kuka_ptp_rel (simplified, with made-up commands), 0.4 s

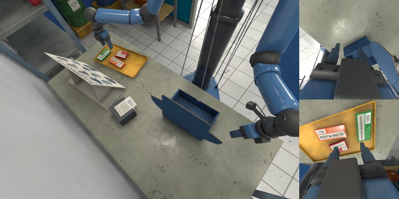R joints 55 21 81 1 -103 -54, 359 -613 118, 1 1 -100, -2 -100 -1, 67. L joints 21 16 98 13 -115 29, 501 326 165, 4 -21 -98, 69 -70 18, 56. Torso joints 816. Base. Camera 779 145 820, -29 -33 -90, -56 82 -13

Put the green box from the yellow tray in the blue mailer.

R: PTP_REL {A1 4.71, A2 8.38, A3 -20.36, A4 -0.47, A5 11.80, A6 -5.32}
L: PTP_REL {A1 0.05, A2 0.05, A3 -0.13, A4 0.02, A5 0.05, A6 -0.06}
